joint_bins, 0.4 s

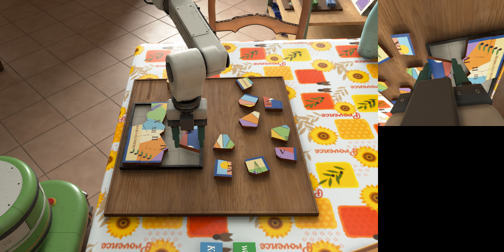R joints -47 67 111 107 -61 -78 23, 681 -83 66, 0 0 -100, -100 0 0, 52. Torso joints 491. Base. Camera 730 -780 759, -5 74 -68, 100 3 -4

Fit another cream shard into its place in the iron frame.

120 128 134 126 130 133 136 114 128 128 128 128
